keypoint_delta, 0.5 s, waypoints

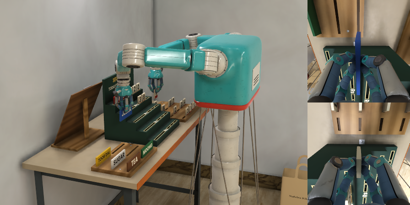R 5 658 2413, 0 100 0, 40 0 -92, 8, tips 0 -11 122, 11 0 122, 0 11 122, -11 0 122. L -150 648 2025, 0 100 0, -92 0 -39, 8, tips 0 10 123, 12 0 123, 0 -12 122, -10 0 122. Base. Camera 1618, 0 29 96, 100 1 0

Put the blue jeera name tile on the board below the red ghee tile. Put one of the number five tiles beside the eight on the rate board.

R458476455503501492497501507t500514491i479500486m500480486r521500486 L516485601508499503493499496t500484490i476500485m500523485r521500485 B500500500
